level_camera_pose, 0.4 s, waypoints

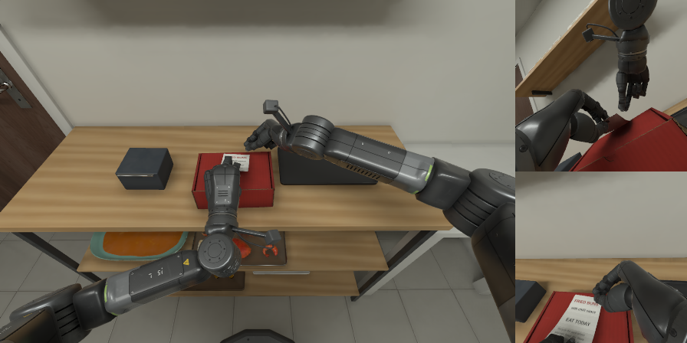R -22 426 488, -70 71 9, 13 0 99, 0, tips 15 41 124, 23 50 126, 6 50 125, -10 41 61, -22 40 56. L -62 431 401, -3 47 88, 1 88 -47, 0, tips 15 -41 123, 24 -50 125, 6 -52 124, -10 -43 56, -22 -42 51. Base. Head 0 46. Camera 556, 0 74 68, 100 0 0
R495607372430571509513500599000t500500500i500500500m500500500r500500500l500500500 L485608350497547588501588453000t500500500i500500500m500500500r500500500l500500500 B500500500 E500500

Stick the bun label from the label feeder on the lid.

R483613372430571509513500599000t500504499i500498499m500498499r500500499l501500500 L484610349497554584502584446000t502483493i497509496m499508496r500501500 E499500
